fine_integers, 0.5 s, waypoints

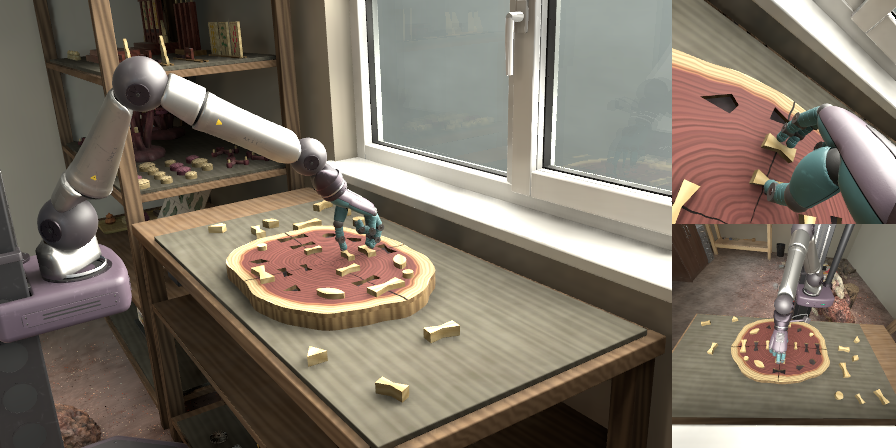R 611 -223 77, -5 1 -100, 99 -11 -5, 49, tips 15 18 124, 23 82 127, 7 82 127, -10 40 66, -22 39 60. Base. Camera -97 -1412 582, 46 83 -31, 86 -50 -6
61067,-22303,7670,-23075,-20677,511,4885,1488,1783,12434,2330,8154,12690,654,8182,12670,-975,4020,6593,-2168,3905,5956,0,0,0

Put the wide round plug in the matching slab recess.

71541,-5976,8648,-22583,-21559,214,4417,1498,1757,12435,2334,7673,12580,671,7668,12576,-979,4018,6603,-2104,3883,5913,2,-8,1
